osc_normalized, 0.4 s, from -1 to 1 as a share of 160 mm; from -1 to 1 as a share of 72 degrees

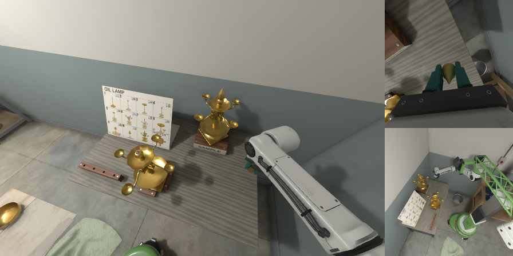R 764 399 135, 1 0 -100, 63 -78 0, 31. Base. Head 75 52. Camera 462 268 679, 16 59 -79, 97 -26 0

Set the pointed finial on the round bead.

[-0.056, -0.008, 0.608, 0.001, -0.003, 0.056, 1.00, 0.000, 0.000, 0.000, 0.000, 0.000]
